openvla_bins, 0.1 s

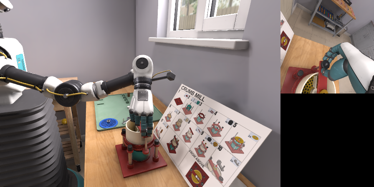R 21 125 517, -1 93 36, -3 36 -93, 21, tips 15 29 124, 24 65 125, 6 64 124, -10 43 56, -22 42 51. Base. Camera 490, 1 -93 -36

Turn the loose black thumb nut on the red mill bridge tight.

128 128 128 128 128 128 16 128 128 128 128 128 128 128 128 128 128 128 128 128 128 128 128 128 128
